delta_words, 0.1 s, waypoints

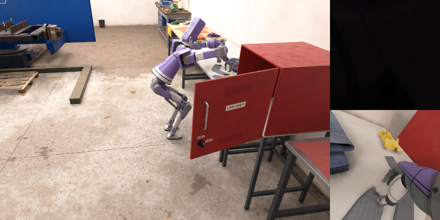R 679 882 2411, 0 100 0, 67 0 -74, 41, tips 15 19 125, 21 75 126, 4 75 125, -12 76 122. L 636 883 2720, 0 100 0, 28 0 96, 42, tips 15 -18 124, 21 -75 125, 4 -75 125, -12 -75 122. Base. Camera 1742, 0 50 87, 100 0 0

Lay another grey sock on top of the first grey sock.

R right 2 up 4 near 4 tipaway 0 close 1t500500500i500500500m500500500r500500500 L up 6 near 4 tipaway 0 close 1t500500500i500500500m500500500r500500500 B500500500
